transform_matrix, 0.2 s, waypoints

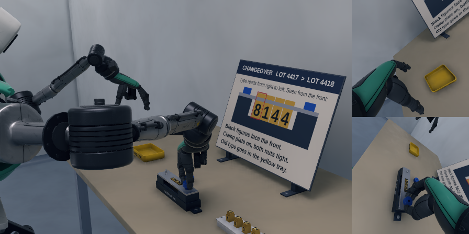R 498 -206 69, 2 0 -100, 34 94 0, 18, tips 14 30 124, 24 63 125, 5 62 124, -10 42 56, -22 42 51. L 541 250 158, 0 0 -100, -100 0 0, 96, tips 15 12 123, 23 -106 124, 6 -106 125, -10 -40 66, -21 -39 60. Base. Camera 11 -1055 511, 46 85 -27, 87 -48 -4
right matrix: -0.940 0.341 0.017 0.498 0.341 0.940 -0.004 -0.206 -0.017 0.002 -1.000 0.069; gripper: 0.018; thumb: 0.014 0.030 0.124; index: 0.024 0.063 0.125; middle: 0.005 0.062 0.124; ring: -0.010 0.042 0.056; little: -0.022 0.042 0.051
left matrix: 0.000 -1.000 0.000 0.541 -1.000 0.000 0.001 0.250 -0.001 0.000 -1.000 0.158; gripper: 0.096; thumb: 0.015 0.012 0.123; index: 0.023 -0.106 0.124; middle: 0.006 -0.106 0.125; ring: -0.010 -0.040 0.066; little: -0.021 -0.039 0.060
base: 0.000 0.000 0.000

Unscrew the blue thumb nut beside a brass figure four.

right matrix: -0.986 -0.168 0.009 0.497 -0.168 0.986 0.000 -0.204 -0.008 -0.002 -1.000 0.071; gripper: 0.003; thumb: 0.017 0.056 0.114; index: 0.022 0.048 0.120; middle: 0.005 0.051 0.120; ring: -0.010 0.042 0.057; little: -0.021 0.042 0.051
left matrix: 0.000 -1.000 0.000 0.541 -1.000 0.000 0.000 0.251 0.000 0.000 -1.000 0.158; ring: -0.010 -0.040 0.067
